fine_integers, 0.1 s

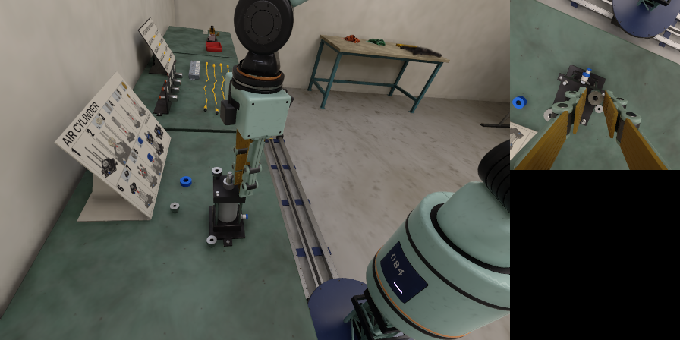R 578 -161 1035, 1 0 -100, -25 97 0, 33. Camera 660 254 1433, -19 -74 -64, -98 14 12
57777,-16059,103541,-3960,31106,0,3261

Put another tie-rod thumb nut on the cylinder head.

57753,-16018,103540,-3943,31134,-23,3935
